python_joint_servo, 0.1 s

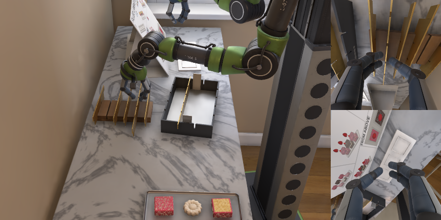R joints 64 -12 120 41 -103 103, 278 -457 1021, 0 0 -100, -91 -42 0, 12, tips 0 -15 145, 12 14 146, -12 14 146. L joints -27 3 90 -3 -54 -160, 492 -13 935, -7 -16 -98, 98 -20 -4, 12, tips 0 15 145, 12 -14 147, -12 -14 147. Torso joints 806. Base. Camera 535 1150 1725, -10 -80 -59, -99 13 0
right.servo_j([1.111, -0.207, 2.096, 0.724, -1.795, 1.801])
right.gripper.move(0.012)
right.move_thumb(0.000, -0.015, 0.145)
right.move_index(0.012, 0.014, 0.146)
right.move_middle(-0.012, 0.014, 0.146)
left.servo_j([-0.473, 0.053, 1.575, -0.046, -0.951, -2.787])
left.gripper.move(0.012)
left.move_thumb(0.000, 0.015, 0.145)
left.move_index(0.012, -0.014, 0.147)
left.move_middle(-0.012, -0.014, 0.147)
torso.move(0.806)
base.move(0.000, 0.000, 0.000)

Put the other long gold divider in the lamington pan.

right.move_index(0.012, 0.013, 0.146)
right.move_middle(-0.012, 0.013, 0.146)
left.servo_j([-0.476, 0.058, 1.516, -0.052, -0.897, -2.779])
left.move_thumb(0.000, 0.014, 0.145)
left.move_middle(-0.012, -0.015, 0.147)
